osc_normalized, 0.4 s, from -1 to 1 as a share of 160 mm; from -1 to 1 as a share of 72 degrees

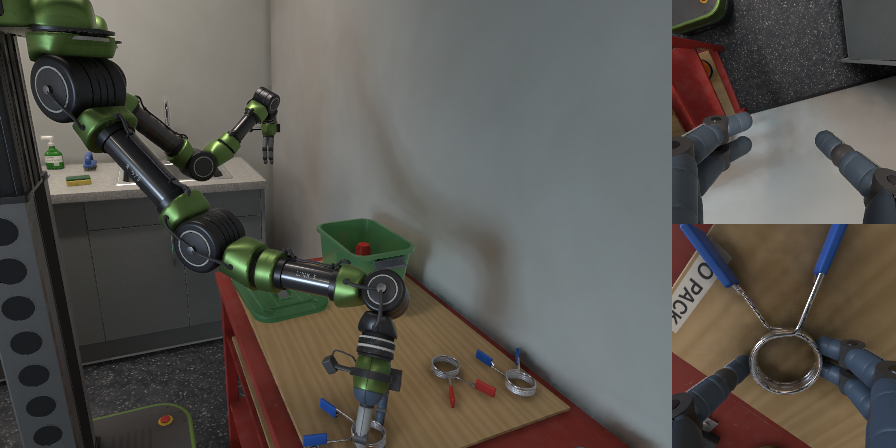R 481 -705 26, 0 0 -100, 65 76 0, 53, tips 0 -35 145, 12 35 146, -12 36 147. L 627 458 261, 0 -1 -100, 36 93 -1, 54, tips 0 36 146, 12 -35 147, -12 -35 147. Base. Camera 187 -1207 598, 38 86 -33, 92 -39 3

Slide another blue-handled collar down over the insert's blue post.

[0.002, -0.001, 0.096, 0.000, 0.000, 0.000, 0.43, 0.000, 0.078, -0.028, 0.000, -0.076, -0.016, 0.000, -0.074, -0.021, 0.000, 0.000, 0.000, 0.000, 0.000, 0.000, 0.14, 0.000, 0.000, 0.000, 0.000, 0.000, 0.000, 0.000, 0.000, 0.000, 0.000, 0.000, 0.000]
